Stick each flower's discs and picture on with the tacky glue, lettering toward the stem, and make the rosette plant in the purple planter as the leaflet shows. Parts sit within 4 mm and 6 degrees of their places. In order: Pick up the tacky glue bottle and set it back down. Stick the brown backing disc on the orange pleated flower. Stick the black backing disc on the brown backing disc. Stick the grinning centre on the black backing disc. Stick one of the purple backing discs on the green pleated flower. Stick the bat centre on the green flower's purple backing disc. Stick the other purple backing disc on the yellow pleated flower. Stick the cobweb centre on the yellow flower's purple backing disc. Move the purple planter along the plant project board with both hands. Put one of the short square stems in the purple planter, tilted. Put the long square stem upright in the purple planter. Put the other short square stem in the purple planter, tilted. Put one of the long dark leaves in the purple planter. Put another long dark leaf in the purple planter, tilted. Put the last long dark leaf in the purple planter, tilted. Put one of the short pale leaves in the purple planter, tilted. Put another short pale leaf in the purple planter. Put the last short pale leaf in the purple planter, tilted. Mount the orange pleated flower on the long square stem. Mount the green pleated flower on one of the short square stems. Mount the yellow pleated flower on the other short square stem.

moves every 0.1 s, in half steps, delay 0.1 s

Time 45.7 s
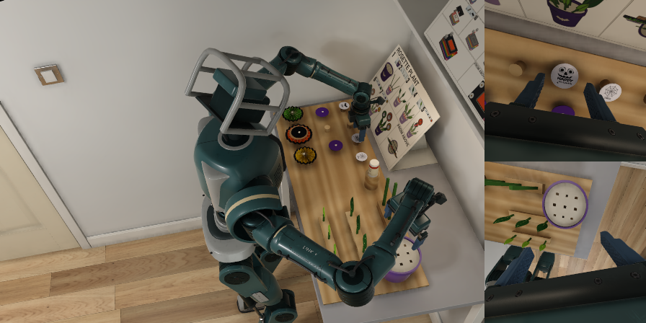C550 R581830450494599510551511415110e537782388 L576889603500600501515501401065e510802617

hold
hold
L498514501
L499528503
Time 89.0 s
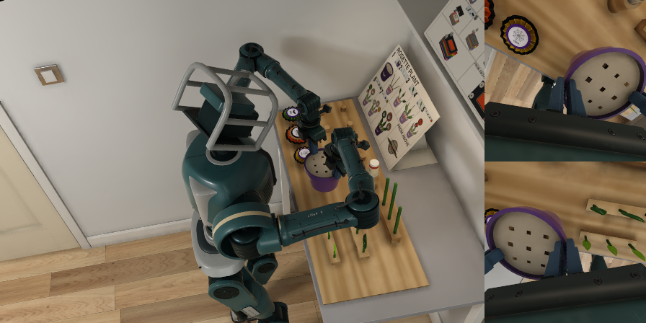C550 R544855523495599510550511414007e550789443 L528857554506599491550489414007e478795617

R496568505e497536508 L500568504
R496556500e498528505 L500554500
R496540500e498520505 L500536500
R496526500 L500524500
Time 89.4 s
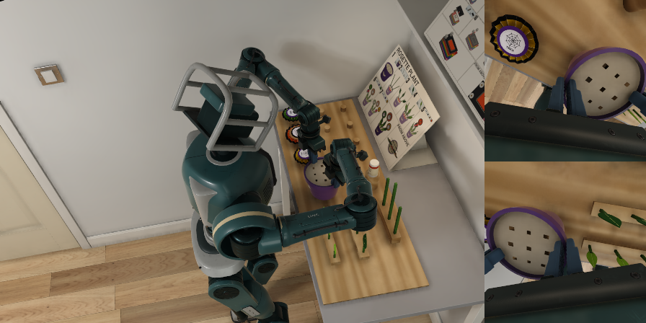C550 R544869524494599510550512414007e550796446 L528871555506599491549489414007e478800616

R496518500 L500516500
R496514500 L502514499
R496512500 L502510499
L499506498
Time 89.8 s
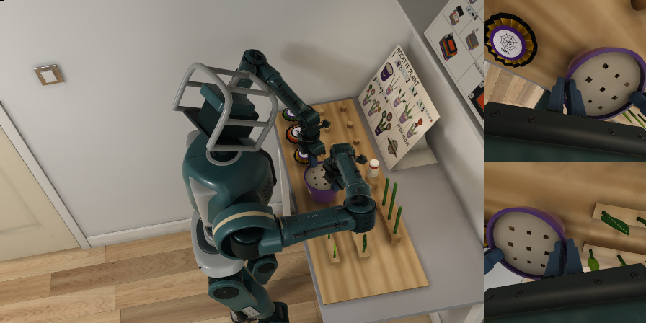C550 R544874524495599510550511414007e549799447 L528876555506599491549489414007e479802616

L499498498
R494500501
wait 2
R494502501
R494508501501500502515 L500504500497498499515
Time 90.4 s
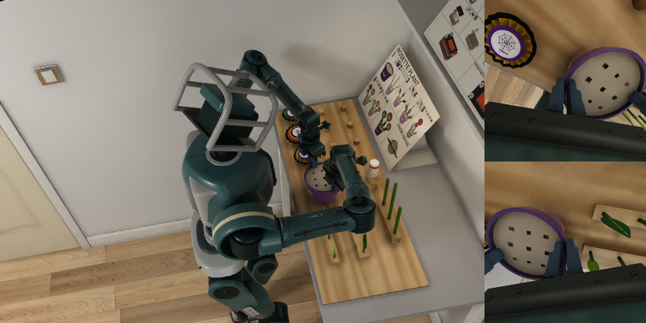C550 R545875524495599510550511414007e549799447 L528877555506599491549489414007e479802616

hold
R496508500
hold
R499496498 L499496498
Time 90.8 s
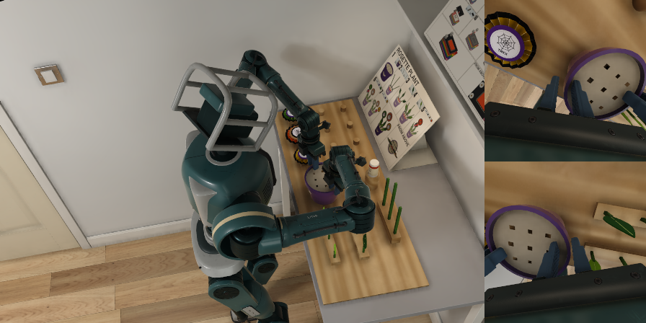C550 R544876524494599510550512414022e549800447 L528878555507599490550488414022e479802616

R499474498 L499474498
R501452497500498500500 L502452499500502500500
R504448482499488498500 L512450494501516497500e505478502
R510458463499478498500 L527462486500530496503
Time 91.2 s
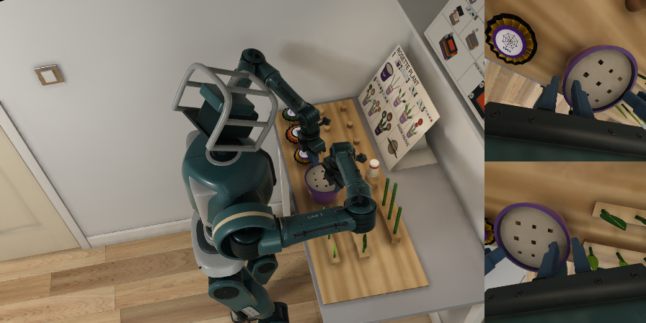C550 R544870524494599511551512415022e550798446 L528871555507599490549488414022e478801616

R520470438498468496500 L538474478501536493500
R528474420498462496500 L546480476501538493500
R532476409498460496500e505472419 L547484473499540494500
R534478406498460496500 L548486475499540494500
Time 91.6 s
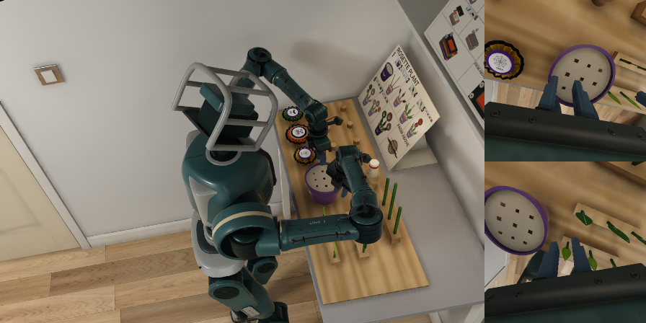C550 R548863510495599508570510429022e551793435 L537866551508599488524487404025e484799615

R534480406497462495500 L548486475500538491500
R538480404497460495500 L549486472500540491500
R539482406496460497500 L549488472501540493500e544492477
R539482406496460497500 L550488474501540493500
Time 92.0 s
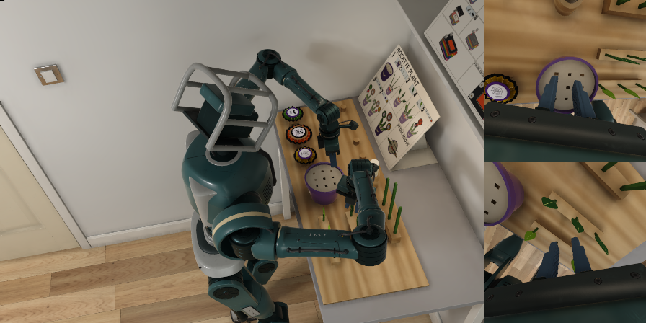C550 R555859490496600506587506452022e550789417 L546863545510598485495486401025e493799611

R538482408496460497500 L548486475500538491500
R537482411497460495500e475486430 L545486474498538492500
R538480413497460495500e472484433 L545484474499538494500
R537478411495460496500 L545484474501540493500
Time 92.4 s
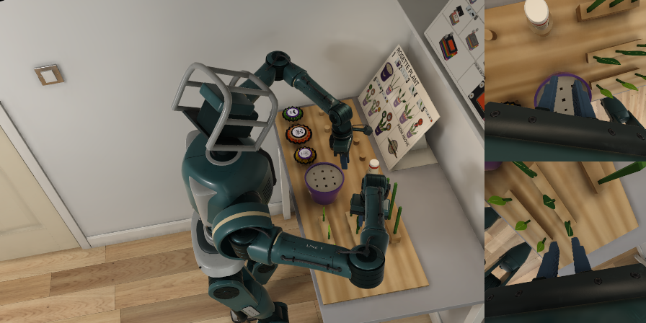C550 R563855471498600503598503479022e546786401 L556860540510598482467487407025e501798606

R534480413496460497500 L545484474500540491500
R529480417498462496500 L543484475500538491500
R523484432498468496500 L543482475500538491500
R518486448496476497500 L543482475500540491500
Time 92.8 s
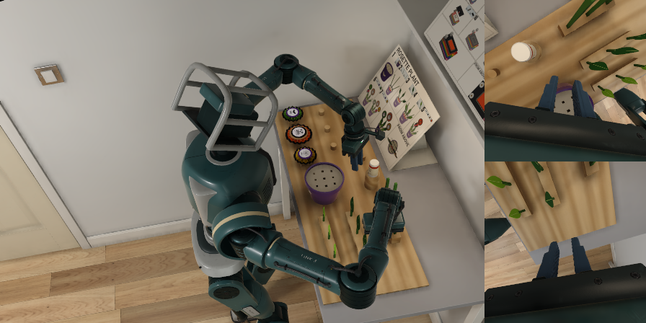C550 R570851454500600502600500506022e539785387 L566857535510597480442489420025e508797600

R511492469497486499500 L543482478501540493500
L543484478501538493500
L542482476498538492500e527492470
L539484475498540492500
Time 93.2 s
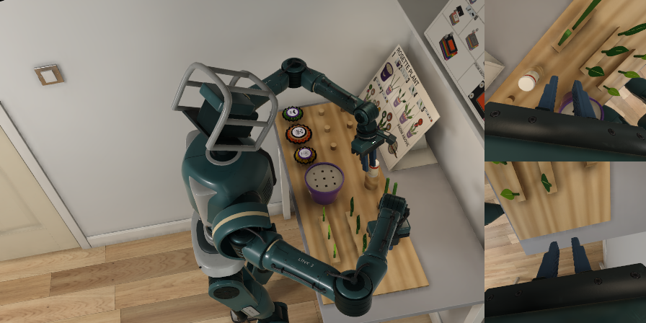C550 R571850448500600501599500515022e536785383 L575853529508597477421493439025e514797594

L537484476500540491500
L539486475500540491500
L537490476500538491500
L533494476501538493500
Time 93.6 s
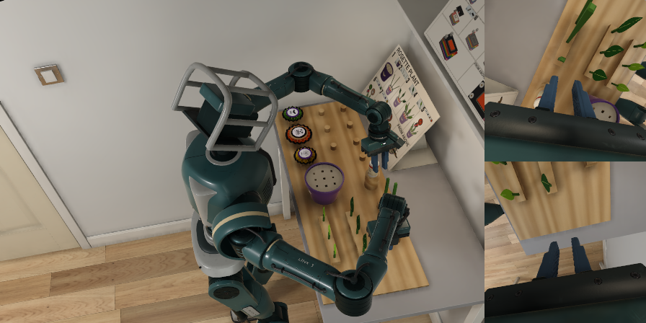C550 R571850449500600500599500515022e536785383 L583850525507596475407497464025e520796587

L524502481500532496500
L516508487500524496500
L508508494
L504502498499504498500
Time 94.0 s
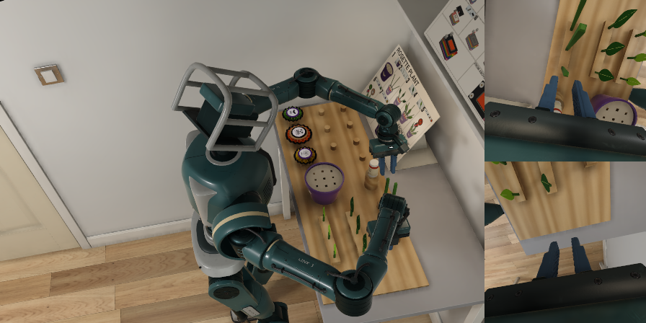C550 R571850449500600500599500515022e536785383 L587851521504596474401500485025e524797580

L500500500
hold
L499504498
L502522495
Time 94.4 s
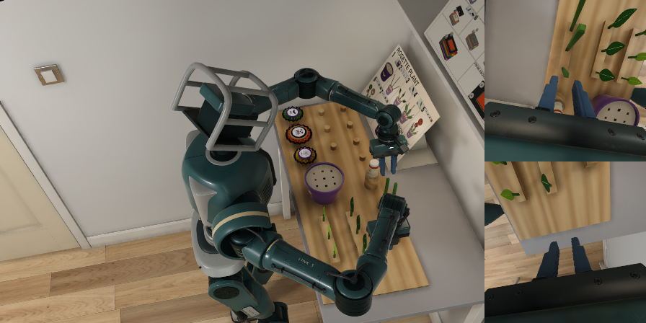C550 R571850449500600500599500515022e536785383 L587851521504596473401501485025e524798580

L501544488502498499500
L500552487e507516487
L500546487
L501526493
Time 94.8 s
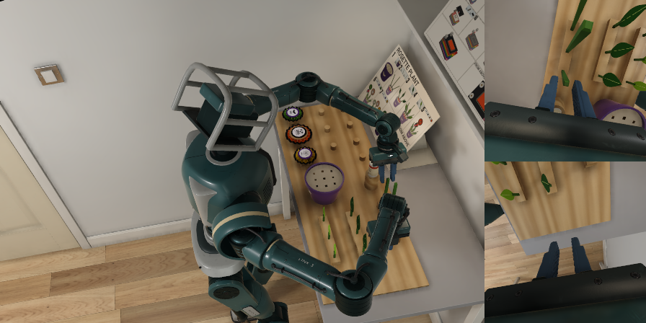C550 R571850449500600500599500515022e536785383 L587859519505597474401501485025e525801578

hold
hold
L500500500500500500475
hold
hold
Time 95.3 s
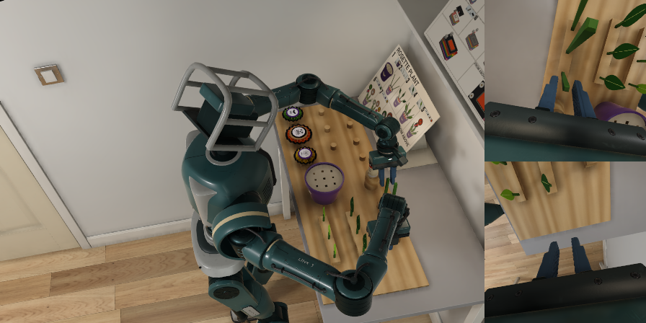C550 R571850449500600500599500515022e536785383 L587861518505596474401501485024e525802577

hold
hold
hold
L500496500
L500474500
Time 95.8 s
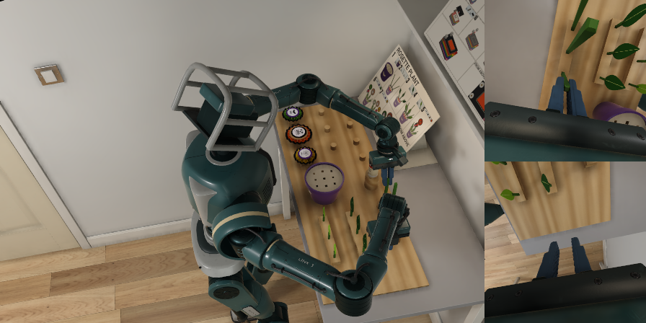C550 R571850449500600500599500515022e536785383 L587862518505596474401501485007e525802577

L498450501
L494444505497500499500
L485450515494502501500
L467458535485502501500
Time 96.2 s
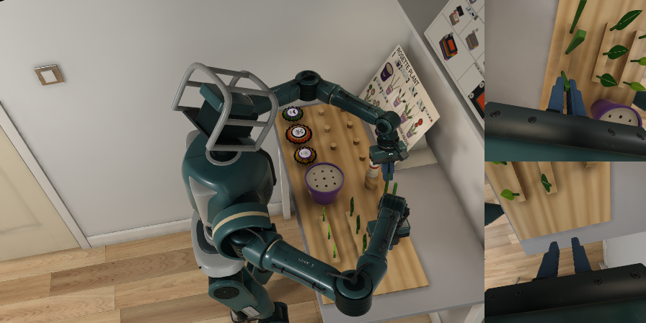C550 R571850449500600500599500515022e536785383 L587854518506596474401501484007e525798579

L445460555479502499500
L431460567474502498500e422502597
L425458568472504499500e409500594
L420456568470504498500
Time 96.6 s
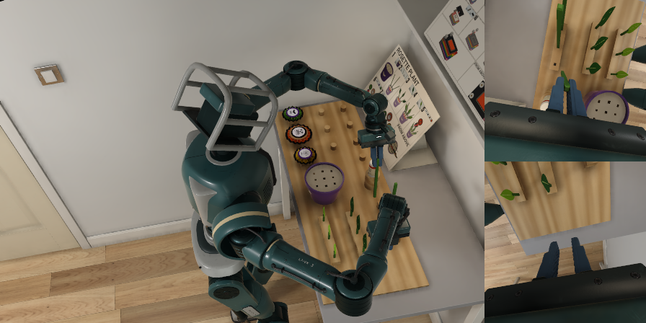C550 R571850449500600500599500515022e536785383 L577845528506592461401500486007e514798594

L418458567469504496500
L417464570472502494500
L413476572479502495500
L413488575485502497500
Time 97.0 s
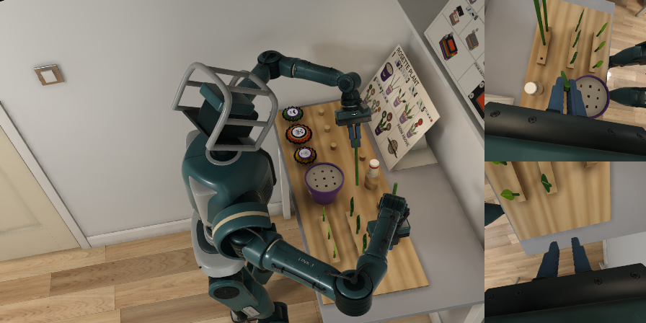C550 R571850449500600500599500515022e536785383 L560837542508582443401501487007e492799611

L415496575490502498500
L416502577493502499500
L420508575496502500500
L437512557496502500500
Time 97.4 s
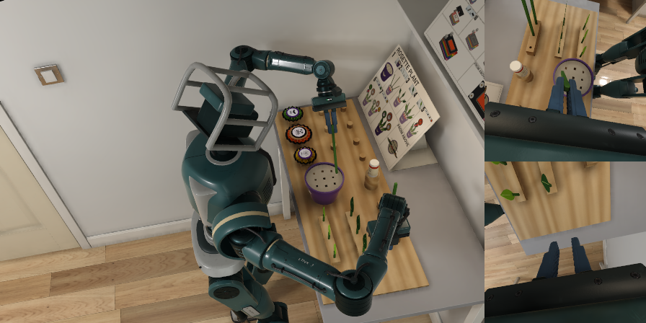C550 R571850449500600500599500515022e536785383 L543835558509576436401502488007e467797619

L458512540
L479508520
hold
hold
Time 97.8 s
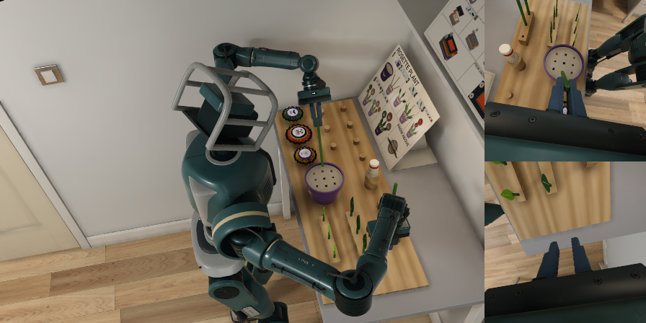C550 R571850449500600500599500515022e536785383 L533837567509575435401502489007e455795620

hold
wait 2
L502504499499500503500
L504510498
L503512496
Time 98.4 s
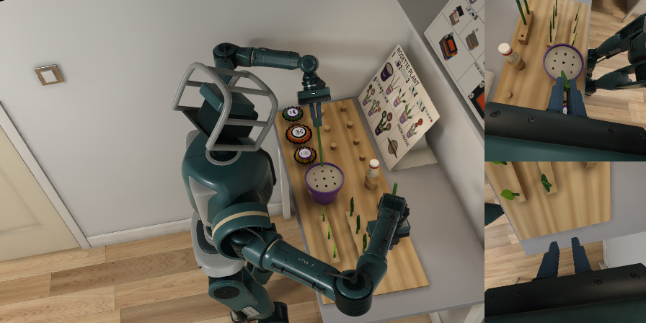C550 R571850449500600500599500515022e536785383 L533837567508575435401501489007e455795620

L503512496501500502500
L503510496
L503510496
L503510496
